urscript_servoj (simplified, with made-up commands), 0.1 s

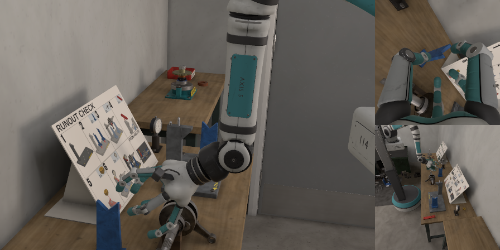R joints 49 60 118 146 53 -89, 509 -337 153, 79 -21 -58, -26 -97 0, 53, tips 0 -35 146, 52 -17 147, 20 28 146, -20 28 147, -71 -23 147. Torso joints 871. Base. Camera 491 546 657, -9 -94 -34, -100 8 3
servoj([0.8472, 1.0480, 2.0597, 2.5425, 0.9301, -1.5493])
rq_move(169)
set_thumb([0.000, -0.035, 0.146])
set_index([0.052, -0.017, 0.147])
set_middle([0.020, 0.028, 0.146])
set_ring([-0.020, 0.028, 0.147])
set_little([-0.071, -0.023, 0.147])
set_torso([0.871])
set_base([0.000, 0.000, 0.0000])

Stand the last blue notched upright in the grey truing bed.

servoj([0.8427, 1.0543, 2.0526, 2.5467, 0.9289, -1.5491])
set_thumb([0.000, -0.035, 0.147])
set_index([0.052, -0.018, 0.147])
set_middle([0.021, 0.028, 0.146])
set_ring([-0.021, 0.028, 0.146])
